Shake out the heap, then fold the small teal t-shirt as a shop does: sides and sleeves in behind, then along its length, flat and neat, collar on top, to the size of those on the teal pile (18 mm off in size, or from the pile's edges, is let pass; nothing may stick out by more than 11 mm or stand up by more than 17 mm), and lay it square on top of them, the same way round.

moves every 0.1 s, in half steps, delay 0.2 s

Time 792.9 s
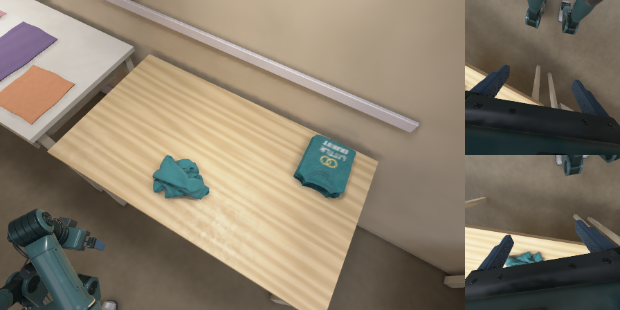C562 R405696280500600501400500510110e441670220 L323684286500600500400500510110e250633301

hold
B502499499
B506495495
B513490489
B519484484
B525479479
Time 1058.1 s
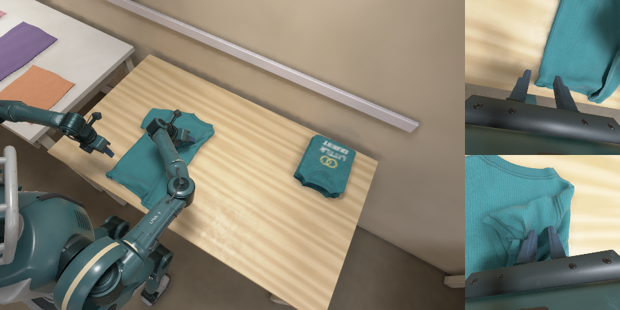C562 R464756404546583530587462469020e471698321 L386735374511599505589492456040e306682383

R474500508 L475500536503496503500
R473500510 L474500537504498501500
R473500510 L474500537504498501500
R473502510 L478500537504498501500
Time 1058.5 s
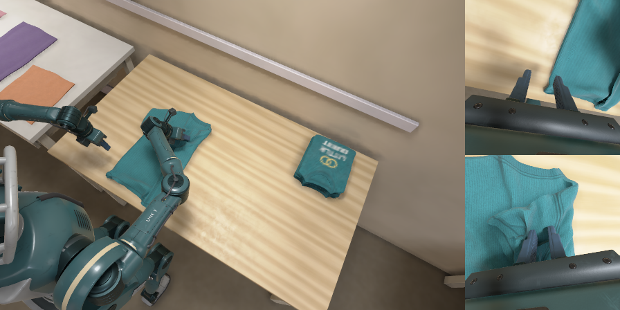C562 R458756406546583530587462469020e466698323 L380735382509599507591495458040e301682381

R473502510 L484500539504498499500
R473502512 L488500540503498499500
R471500511 L487500542503498499500
R471502511 L487500542503498499500
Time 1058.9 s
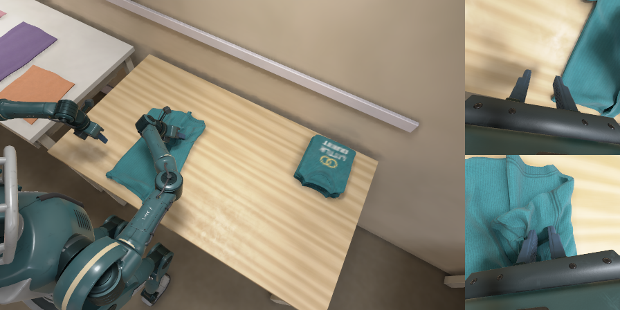C562 R452757408547583530587462469020e459698326 L376735391509599510591496459040e296681378

R471502509 L486500540503498497500
R471502509 L486500540
R471502509 L485500541503498499500
R473502512 L487500542503498499500
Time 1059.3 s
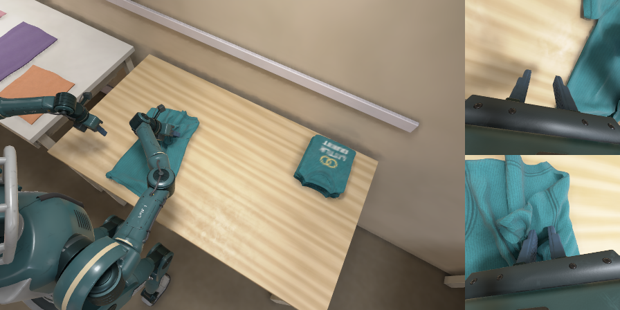C562 R447757410547583530587462469020e454697328 L373735399510599512592495460040e294681377

R471498509500500500510 L489500543503496499500
R470478502502500505500 L504500550505496498500e509496505
R470458494504500512500e524492498 L518500562506496496500e524496515
R474446489505500515500 L528500565506496496500e530500517
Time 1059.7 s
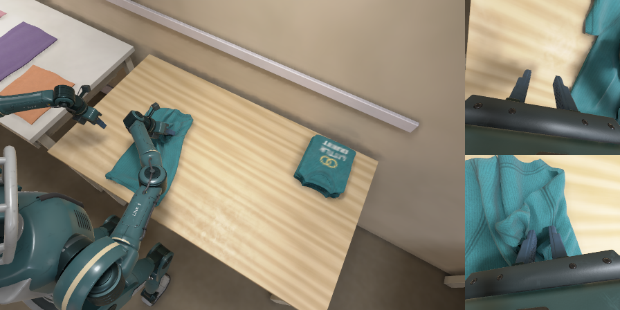C562 R439755412545584530588463469030e448696330 L371735410511598514593495462040e294681377

R473448486503500516510 L528500565506496496500e538502520
R476446477500502517500 L534504561506496496500
R484452462498504518500 L541510557506494496500
R488454456497506520500 L547512553508494496500
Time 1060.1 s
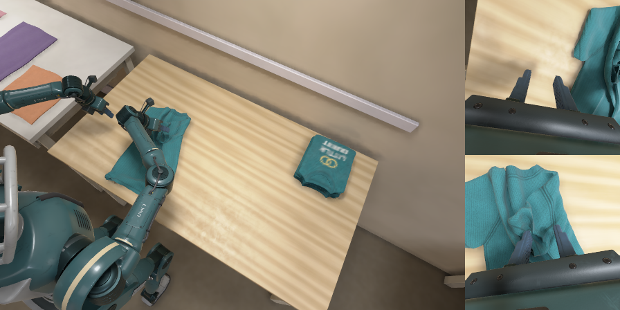C562 R434745409537587532591473468040e454694329 L376735422514597518593493465040e299681380

R488458456496506518500 L544510550508496496500
R493474472496504511500 L527506531
R497490490
hold
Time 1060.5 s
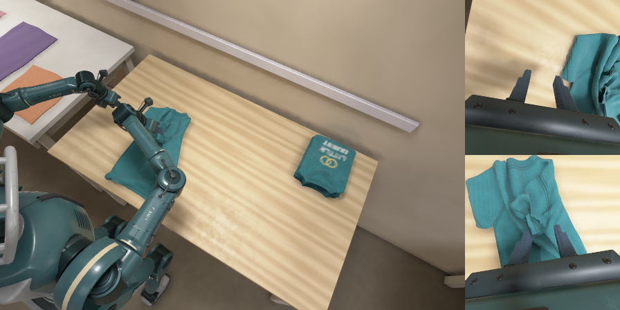C562 R432735400526592529593485465040e464693326 L385737433516596522594492467040e311683385

hold
hold
hold
R526508511502494501500 L529510514503504499500
R553516523501490503500 L556518528504506499500
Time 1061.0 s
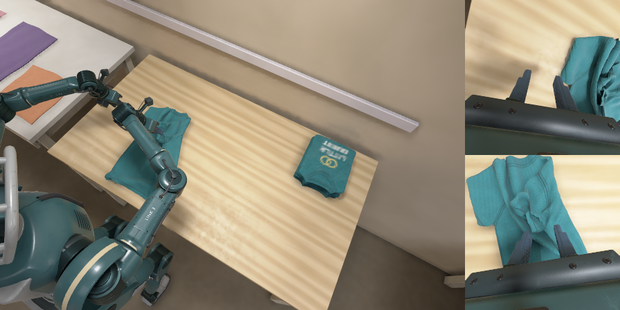C562 R431735400525592528593485465040e463693326 L385737433516596523594492467040e311683385

R568522528501490504500 L571522534506508500500
R564520529501490504500 L567522532506508500500
R548522526501490503500 L553524525504508499500
R534530523 L540528518502506501500
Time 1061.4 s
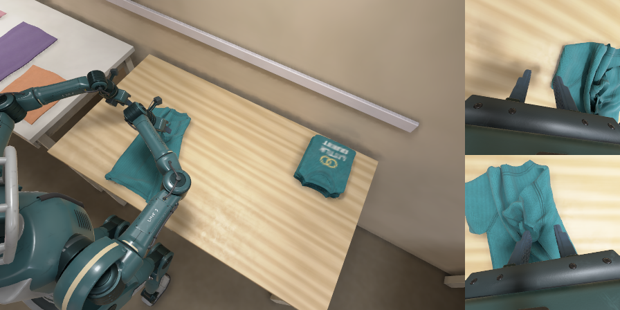C562 R442738405522593531595487471040e468693324 L397741439517595525593493463040e325685387

R529534521500494500500 L533528514502504501500
R526534522500494500500 L532528511502504501500
R526532522501494503500 L534528512502504501500
R525530519501494503500 L532528511502504501500
